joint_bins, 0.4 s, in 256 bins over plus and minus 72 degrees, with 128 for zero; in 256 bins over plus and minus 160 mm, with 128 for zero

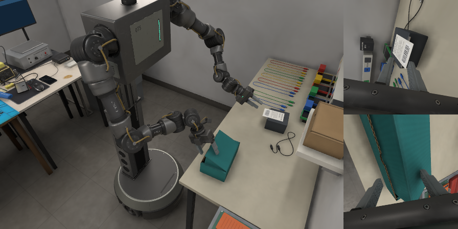R joints 21 10 -69 93 31 -79 -55, 481 -47 99, 51 -2 -86, 86 6 50, 80. L joints 34 49 -93 81 39 -32 -16, 589 411 120, 90 8 -42, -42 -4 -91, 30. Torso joints 930. Base. Camera 712 -728 997, -40 62 -68, 85 53 -2

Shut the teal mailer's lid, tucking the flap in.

125 127 128 123 127 133 130 185 128 128 128 128 128 128 128 70 128 128 128 128
